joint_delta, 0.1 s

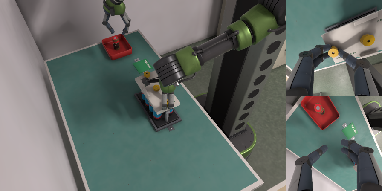R joints 7 -22 104 -22 -47 -145, 368 -287 901, 0 0 -100, -85 53 0, 34, tips 0 -26 145, 12 25 147, -12 25 147. L joints -8 -9 81 37 -87 65, 345 115 832, 1 1 -100, -45 -89 -1, 16, tips 0 17 145, 12 -17 147, -12 -17 147. Torso joints 829. Base. Camera 635 618 1557, -24 -60 -76, -90 43 -6

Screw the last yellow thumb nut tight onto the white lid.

R500500500500500500499t500500500i500500500m500500500 L452563436359320207485t500489496i500508498m500507497 B500500500
